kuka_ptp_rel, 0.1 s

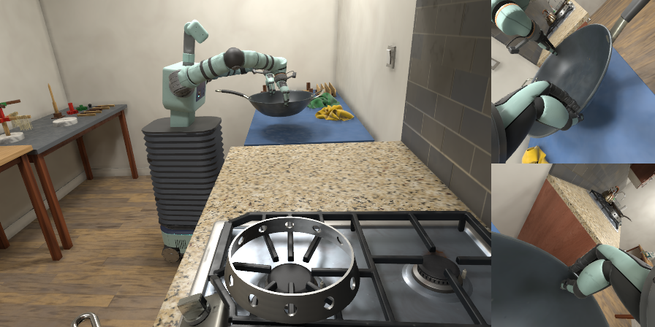R joints 116 43 -101 80 -135 124 -89, 588 -177 184, 1 1 -100, 19 -98 -1, 0, tips 13 27 104, 18 40 105, 6 40 103. L joints 73 70 -48 113 118 -74 11, 490 144 181, 0 -2 -100, -40 92 -2, 2, tips 13 -35 103, 16 -49 104, 3 -50 105. Torso joints 197. Base. Camera 641 -1785 547, -16 91 -38, 99 14 -7

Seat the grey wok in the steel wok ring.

R: PTP_REL {A1 2.49, A2 0.35, A3 -0.08, A4 -1.04, A5 -0.05, A6 2.35, A7 -3.33}
R: GRIP(0.0)
L: PTP_REL {A1 3.12, A2 0.47, A3 0.32, A4 -1.05, A5 3.32, A6 -2.48, A7 1.16}
L: GRIP(0.0)
